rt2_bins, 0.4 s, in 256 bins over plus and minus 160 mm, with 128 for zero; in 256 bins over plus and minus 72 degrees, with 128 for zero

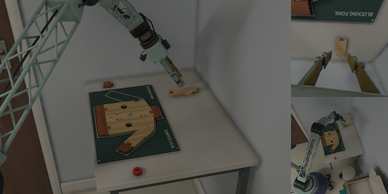R 781 750 90, 54 -3 -84, 10 100 2, 70. Base. Camera 359 -657 903, 15 83 -53, 98 -20 -3

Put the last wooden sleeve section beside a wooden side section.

0 141 132 112 125 126 133 153 128 128 128
